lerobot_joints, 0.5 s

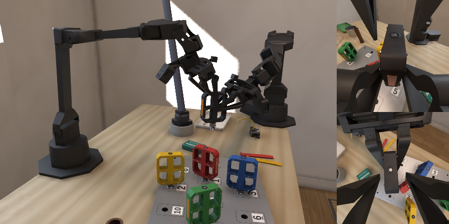R joints 48 5 81 14 72 146, 335 -95 263, 9 44 -89, 99 -17 1, 46. L joints 51 23 77 54 48 106, 338 -63 218, -9 -84 -54, -99 13 -4, 23. Camera 970 -539 466, -85 42 -32, 44 90 0
{"right_j1.pos": 48.0, "right_j2.pos": 4.8, "right_j3.pos": 80.8, "right_j4.pos": 14.0, "right_j5.pos": 71.5, "right_j6.pos": 145.6, "right_grip.pos": 70, "left_j1.pos": 50.8, "left_j2.pos": 23.2, "left_j3.pos": 76.7, "left_j4.pos": 54.2, "left_j5.pos": 47.5, "left_j6.pos": 105.7, "left_grip.pos": 35}

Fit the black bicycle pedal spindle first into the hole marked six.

{"right_j1.pos": 48.5, "right_j2.pos": 5.6, "right_j3.pos": 81.9, "right_j4.pos": 14.0, "right_j5.pos": 69.5, "right_j6.pos": 145.6, "right_grip.pos": 50, "left_j1.pos": 50.8, "left_j2.pos": 23.2, "left_j3.pos": 76.7, "left_j4.pos": 54.2, "left_j5.pos": 47.5, "left_j6.pos": 105.7, "left_grip.pos": 29}
